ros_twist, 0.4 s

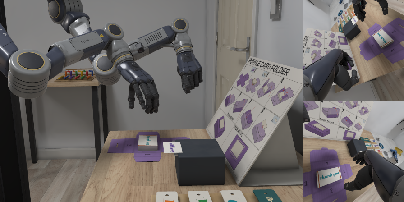R 483 69 138, 2 -1 -100, 97 -26 2, 76, tips 15 0 125, 21 93 126, 4 91 125, -12 92 122, -28 94 107. L 541 282 144, 4 13 -99, -55 83 8, 3, tips 18 -33 106, 18 -60 108, 6 -44 74, -10 -40 66, -21 -39 60. Base. Camera 936 -733 363, -46 86 -22, 89 46 -2

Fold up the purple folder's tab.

right_twist: {linear: {x: 0.000, y: 0.000, z: 0.000}, angular: {x: 0.00, y: 0.00, z: 0.00}}
right_gripper: {position: 0.072}
right_thumb: {thumb_x: 0.000, thumb_y: -0.026, thumb_z: -0.005}
right_index: {index_x: -0.012, index_y: 0.027, index_z: -0.005}
right_middle: {middle_x: 0.004, middle_y: -0.100, middle_z: -0.110}
right_ring: {ring_x: 0.006, ring_y: -0.123, ring_z: -0.126}
right_little: {little_x: 0.018, little_y: -0.140, little_z: -0.102}
left_twist: {linear: {x: 0.000, y: 0.000, z: 0.000}, angular: {x: 0.00, y: 0.00, z: 0.00}}
left_gripper: {position: 0.004}
left_thumb: {thumb_x: 0.000, thumb_y: 0.000, thumb_z: 0.000}
left_index: {index_x: 0.000, index_y: 0.000, index_z: 0.000}
left_middle: {middle_x: 0.000, middle_y: 0.000, middle_z: 0.000}
left_ring: {ring_x: 0.000, ring_y: 0.000, ring_z: 0.000}
left_little: {little_x: 0.000, little_y: 0.000, little_z: 0.000}
cmd_vel: {linear: {x: 0.000, y: 0.000}, angular: {z: 0.000}}
